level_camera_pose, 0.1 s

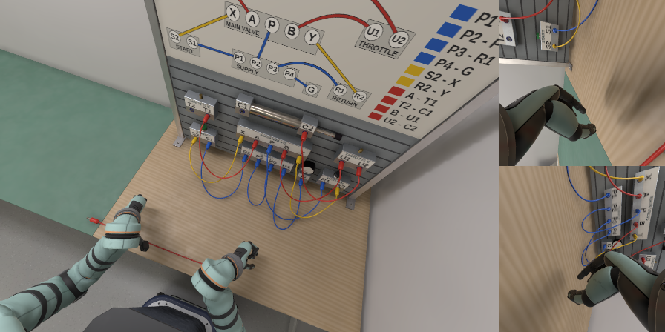R 96 752 103, 55 82 -18, 32 -1 95, 13, tips 13 21 104, 13 58 105, 6 36 62. L -298 754 255, -54 82 19, -33 1 -95, 13, tips 13 -21 104, 13 -58 105, 5 -36 62. Base. Camera 809, 9 86 50, 99 -11 0
R524688276555582482532499595013t500500500i500500500m500500500 L426689314446582519467501405013t500500500i500500500m500500500 B500500500

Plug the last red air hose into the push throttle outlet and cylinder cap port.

R524688276554582482532499595014 B489524500
